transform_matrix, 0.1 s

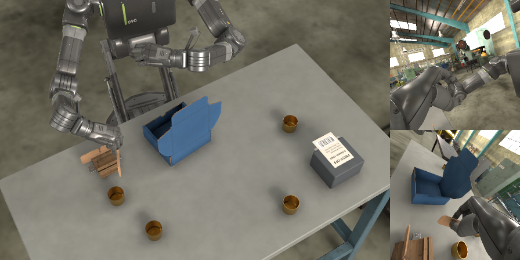R 593 -247 151, 6 18 -98, 34 92 19, 0, tips 15 40 124, 17 53 124, 6 45 63, -10 43 56, -22 42 51. L 380 -87 318, -57 -47 -67, 16 74 -65, 23, tips 15 -28 124, 24 -65 125, 6 -66 125, -10 -41 66, -22 -38 59. Base. Camera 1631 -318 1634, -55 19 -81, 34 94 -1
right matrix: -0.940 0.337 0.059 0.593 0.342 0.922 0.183 -0.247 0.007 0.192 -0.981 0.151; gripper: 0.000; thumb: 0.015 0.040 0.124; index: 0.017 0.053 0.124; middle: 0.006 0.045 0.063; ring: -0.010 0.043 0.056; little: -0.022 0.042 0.051
left matrix: -0.806 0.155 -0.571 0.380 0.476 0.742 -0.471 -0.087 0.351 -0.652 -0.673 0.318; gripper: 0.023; thumb: 0.015 -0.028 0.124; index: 0.024 -0.065 0.125; middle: 0.006 -0.066 0.125; ring: -0.010 -0.041 0.066; little: -0.022 -0.038 0.059
base: 0.000 0.000 0.000

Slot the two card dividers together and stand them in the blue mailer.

right matrix: -0.901 0.430 0.056 0.585 0.419 0.833 0.362 -0.245 0.109 0.349 -0.931 0.164; thumb: 0.018 0.056 0.117; index: 0.019 0.041 0.119; middle: 0.006 0.045 0.062; ring: -0.010 0.042 0.056
left little: -0.021 -0.039 0.059
